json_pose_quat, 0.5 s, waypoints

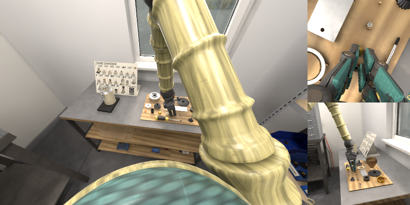R 589 -299 34, -5 -28 -96, -98 22 -1, 11. Camera 129 -21 665, 69 -18 -70, -26 -97 0
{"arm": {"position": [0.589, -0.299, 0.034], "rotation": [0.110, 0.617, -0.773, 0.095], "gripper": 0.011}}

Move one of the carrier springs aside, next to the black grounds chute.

{"arm": {"position": [0.593, -0.277, 0.090], "rotation": [0.107, 0.618, -0.774, 0.092], "gripper": 0.009}}
